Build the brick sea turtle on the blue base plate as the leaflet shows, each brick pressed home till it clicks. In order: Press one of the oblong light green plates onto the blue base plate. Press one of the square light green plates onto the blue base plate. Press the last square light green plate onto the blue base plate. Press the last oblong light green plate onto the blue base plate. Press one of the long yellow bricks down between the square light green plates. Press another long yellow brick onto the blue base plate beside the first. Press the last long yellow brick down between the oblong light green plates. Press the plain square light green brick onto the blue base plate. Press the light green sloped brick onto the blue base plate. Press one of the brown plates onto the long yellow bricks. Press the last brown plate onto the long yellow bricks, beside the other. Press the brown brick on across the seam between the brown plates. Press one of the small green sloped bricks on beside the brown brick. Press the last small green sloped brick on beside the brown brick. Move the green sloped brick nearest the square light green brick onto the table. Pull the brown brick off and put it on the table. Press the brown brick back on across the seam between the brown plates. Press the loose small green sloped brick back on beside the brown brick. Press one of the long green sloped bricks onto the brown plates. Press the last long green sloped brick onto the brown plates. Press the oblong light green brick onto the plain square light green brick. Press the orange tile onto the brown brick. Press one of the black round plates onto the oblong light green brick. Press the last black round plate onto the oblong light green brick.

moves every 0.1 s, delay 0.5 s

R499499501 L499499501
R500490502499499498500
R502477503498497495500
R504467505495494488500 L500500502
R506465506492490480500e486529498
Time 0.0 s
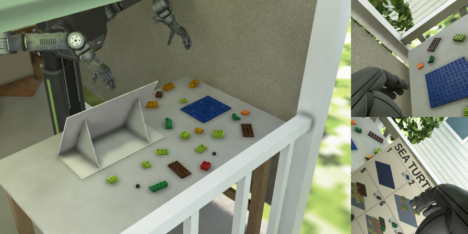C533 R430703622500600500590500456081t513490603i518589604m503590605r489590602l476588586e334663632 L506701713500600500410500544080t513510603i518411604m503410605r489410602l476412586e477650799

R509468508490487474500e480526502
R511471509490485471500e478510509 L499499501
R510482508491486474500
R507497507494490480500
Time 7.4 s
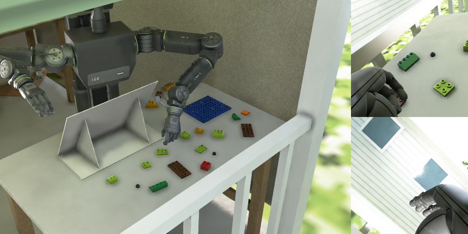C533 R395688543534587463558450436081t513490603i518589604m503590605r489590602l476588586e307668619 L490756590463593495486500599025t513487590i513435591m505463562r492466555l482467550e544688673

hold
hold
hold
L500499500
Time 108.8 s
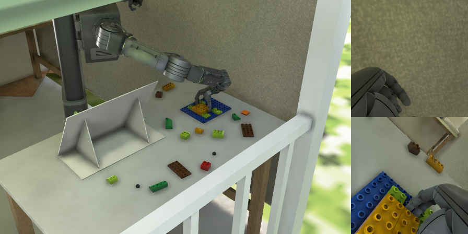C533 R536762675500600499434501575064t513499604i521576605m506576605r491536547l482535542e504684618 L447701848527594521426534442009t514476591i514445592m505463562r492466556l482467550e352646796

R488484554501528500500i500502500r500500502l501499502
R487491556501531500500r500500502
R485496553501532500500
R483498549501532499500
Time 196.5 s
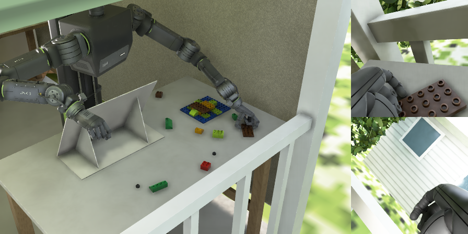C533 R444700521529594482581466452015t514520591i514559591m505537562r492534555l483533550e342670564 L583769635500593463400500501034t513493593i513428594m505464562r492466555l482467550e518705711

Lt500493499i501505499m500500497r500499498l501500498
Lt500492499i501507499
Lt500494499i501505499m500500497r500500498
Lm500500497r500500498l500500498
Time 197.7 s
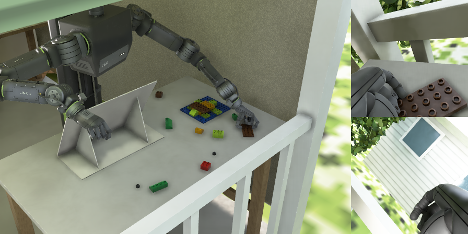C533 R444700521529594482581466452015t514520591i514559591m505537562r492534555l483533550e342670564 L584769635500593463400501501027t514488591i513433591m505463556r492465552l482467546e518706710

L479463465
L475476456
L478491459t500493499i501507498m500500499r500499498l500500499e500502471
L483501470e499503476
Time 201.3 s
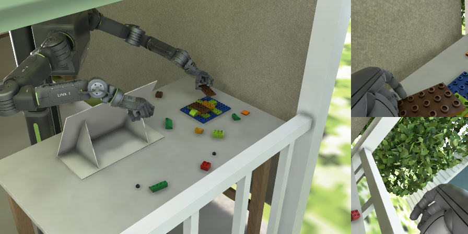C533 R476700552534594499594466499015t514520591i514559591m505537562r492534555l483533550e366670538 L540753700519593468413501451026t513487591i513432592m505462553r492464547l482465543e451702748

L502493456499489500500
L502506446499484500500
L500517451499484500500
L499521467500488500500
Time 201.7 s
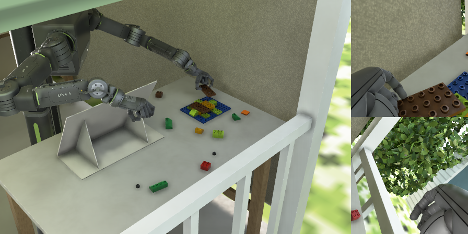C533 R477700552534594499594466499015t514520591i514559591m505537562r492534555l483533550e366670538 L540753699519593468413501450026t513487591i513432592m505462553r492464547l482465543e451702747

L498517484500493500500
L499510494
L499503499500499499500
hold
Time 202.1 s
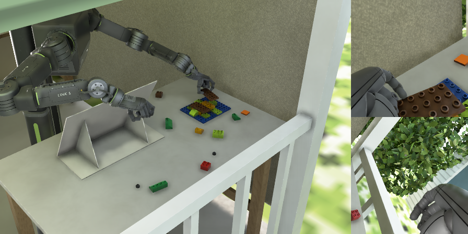C533 R477700552534594499594466499015t514520591i514559591m505537562r492534555l483533550e366670538 L541753682523593471422500437026t513487591i513432592m505462553r492464547l482465543e455704731

L499499500
hold
hold
L499500501495501494500e498502509
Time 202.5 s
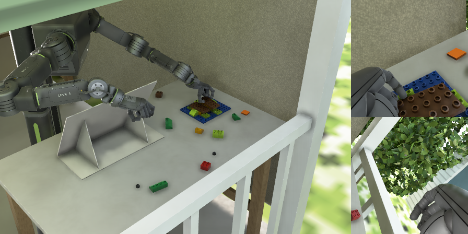C533 R477700552534594499594466499015t514520591i514559591m505537562r492534555l483533550e366670538 L541758678525593472426500432026t513487591i513432592m505462553r492464547l482465543e455706724

L498502501492501490500
L498503502492501491500
L498503501
L499504501
L499505500
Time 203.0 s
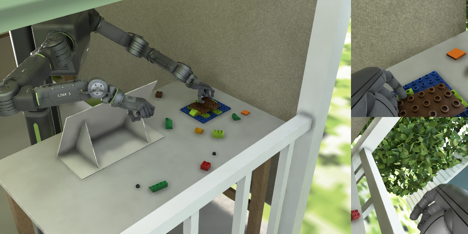C533 R477700552534594499594466499015t514520591i514559591m505537562r492534555l483533550e366670538 L541758678525593472426500432026t513487591i513432592m505462553r492464547l482465543e455706724

hold
L498502501
L498500501
L497500500
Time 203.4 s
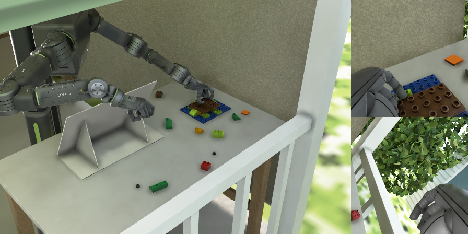C533 R476700552534594499594466499015t514520591i514559591m505537562r492534555l483533550e366670538 L541759678533588465426502433026t513487591i513432592m505462553r492464547l482465543e453708728

hold
hold
L499500501498500502500
L499501502496500504500
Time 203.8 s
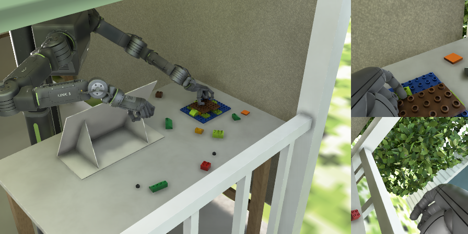C533 R477700552534594499594466499015t514520591i514559591m505537562r492534555l483533550e366670538 L541760678534587465426502433026t513487591i513432592m505462553r492464547l482465543e453709727

L500500501
L500500500498500502500
L500501500498500502500
L500502501497500503500
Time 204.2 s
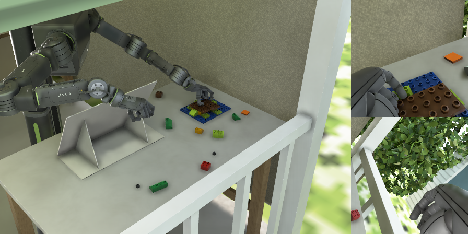C533 R477700552534594499594466499015t514520591i514559591m505537562r492534555l483533550e366670538 L541760677534587465426502433026t513486591i513432592m505462553r492464547l482465543e453709727

L500504502t501492498
L499505502
L499505501
hold
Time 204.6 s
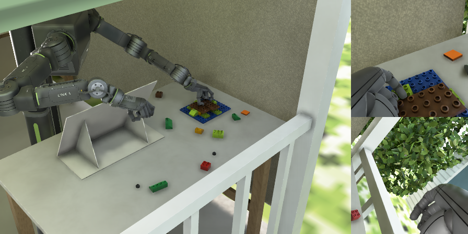C533 R476700552534594499594466499015t514520591i514559591m505537562r492534555l483533550e366670538 L541761677530587462426497433026t513487591i513432591m505462553r492464547l482465543e453708727

hold
L499501501t501494499i500505500
L499499501500500500500t500498500i500502500
L499498501t500501500i500499500
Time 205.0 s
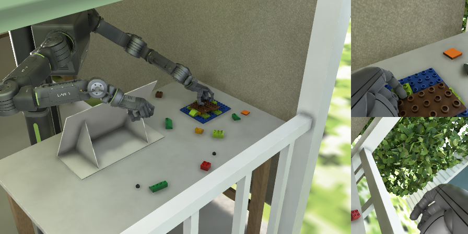C533 R476700552534594499594466499015t514520591i514559591m505537562r492534555l483533550e366670538 L541761677528587460426493433026t514487591i514433591m505462553r492465547l482465543e453708727

hold
L499497501t499502500i500497501
L499495501t500503501i500497502
L499492500502500500500t499505503i499497503m500501504r500501503l501501502
L499490500504500501500m500500505l501502505
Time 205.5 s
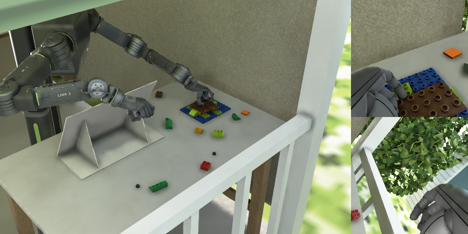C533 R477700552534594499594466499015t514520591i514559591m505537562r492534555l483533550e366670538 L541761677528587460426493433027t514487591i514432591m505462553r492465547l482465543e453708728

L501491501506500501500m500500505r500502504l500501504
L502494502507500502500t500499499i500503498m500500506r500501506l500501505
L502498502507500502500t501491497i501509497
L501499501507500502500t501488497i501512498
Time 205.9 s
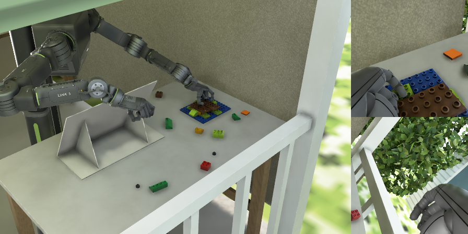C533 R477700552534594499594466499015t514520591i514559591m505537562r492534555l483533550e366670538 L541760677528587460426494433031t513490592i514429593m505463554r492465548l482465543e453708728

L500500501505500501500i501510499
L499501501503500501500t500497499i500505500
L499503501i500504500
L499504501501500500500
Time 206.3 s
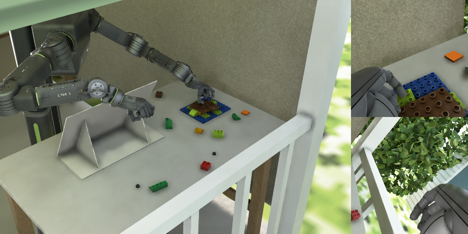C533 R477700552534594499594466499015t514520591i514559591m505537562r492534555l483533550e366670538 L542758678526591467426497433029t513490592i513432592m505463561r492467554l482467549e455706726

L499504501t500499500
L499504500t501496500
L499505500t500499500i500502500
L499506501t501496499i501505498m500500498r500500498l500500499
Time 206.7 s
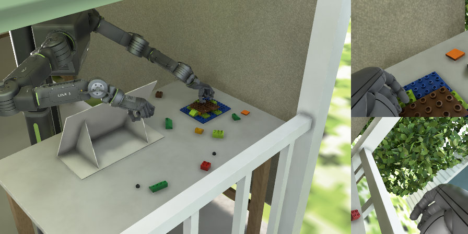C533 R477700552534594499594466499015t514520591i514559591m505537562r492534555l483533550e366670538 L542758678525593472426500433016t514481590i514441591m505463562r492466555l482467550e456705724

L499507501t500494498i501507497m500500497l501500498
L499509501t500494499i501505498r500500497
L500509501i500501500m500500497l501499498
L500510503t500499502i500498502r500500498l501500498
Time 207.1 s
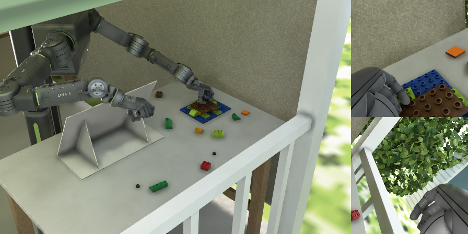C533 R477700552534594499594466499015t514520591i514559591m505537562r492534555l483533550e366670538 L542760678525593472426500433014t514480590i514443591m505463562r492466555l482467550e456706723

L501512503t499503504i499493503m500500502r500500503l500500502
L501514503t499504504i499492504m500500505r500499503l500500501
Li498491504r500499503
L502502501500500500500t497506505i497490504r500500501l500500501
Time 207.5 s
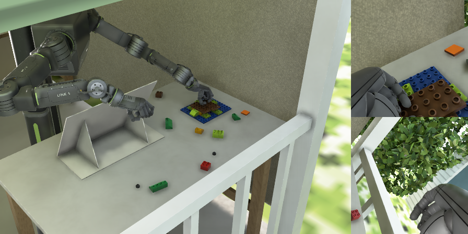C533 R476700552534594499594466499015t514520591i514559591m505537562r492534555l483533550e366670538 L541761677525593472426500433006t515475587i515449589m506463559r492466553l483467548e455706722

Li497489504
Lt497508505i497489504
Lt498507505i498490504l500500501
Lt498508505i497490504
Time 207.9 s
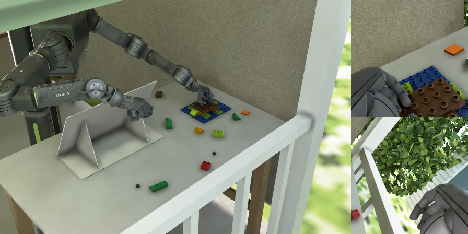C533 R475700552534594499594466499015t514520591i514559591m505537562r492534555l483533550e366670538 L541761677526592472425501433005t516474587i516448589m506463562r492466555l482467548e455707721

Lt499506504i498491503
L500506502502499499500
L500508502504497496500
L500508502505497498500t499506503
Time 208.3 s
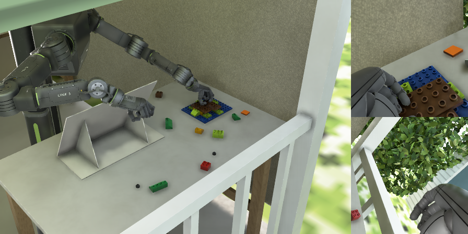C533 R476700552534594499594466499015t514520591i514559591m505537562r492534555l483533550e366670538 L542761677526592472425501433011t514477590i514444591m506463563r492466555l482467550e455707722

L501508502504499503500
L501508502499502507500
L502508503492504507500i498494502
L501508504489503503500
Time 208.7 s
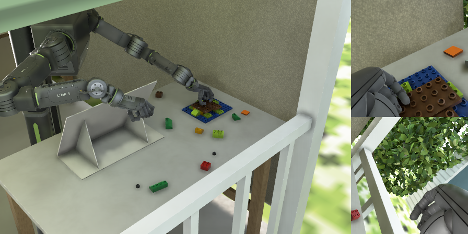C533 R476700552534594499594466499015t514520591i514559591m505537562r492534555l483533550e366670538 L542761677528592474426503433012t514477590i514443592m506463563r492466555l482467550e455707721

L501509503491501498500t498506503i498494503
L500508502497499496500t498506502i498494503
L500508501503498498500i498494503
L500508501505498501500
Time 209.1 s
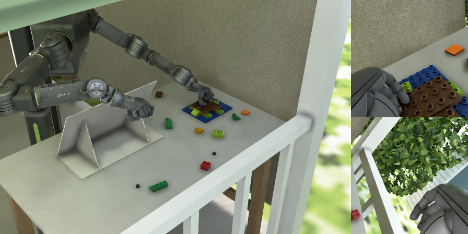C533 R476700552534594499594466499015t514520591i514559591m505537562r492534555l483533550e366670538 L542761677525594475426502433012t514478591i514442592m506463563r492466555l482467550e456706720

Lt498504501
hold
Lt498504501i498495503
hold
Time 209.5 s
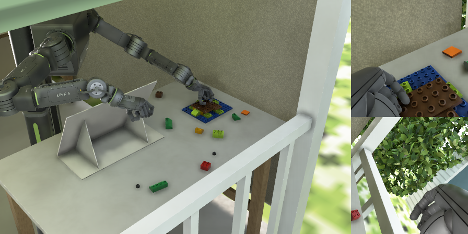C533 R476700552534594499594466499015t514520591i514559591m505537562r492534555l483533550e366670538 L542761677527591468425499434013t515479591i514443591m506463563r492466555l482467550e455707723

Lt498505501i498493503
L500505502i498492503
L499500502
L500497502t498503500i498492502
L500494502i498492502
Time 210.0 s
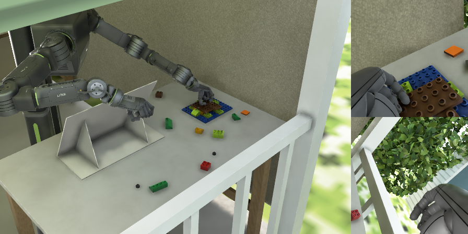C533 R476700552534594499594466499015t514520591i514559591m505537562r492534555l483533550e366670538 L542761677526592472426501433014t514480590i514443591m506463563r492466555l482467550e455707722

L503493502500499501500t499500500
L508494502t501497500i499499500
L508497501500499501500i501504498
L505500501i501506498
L501502501i501505498
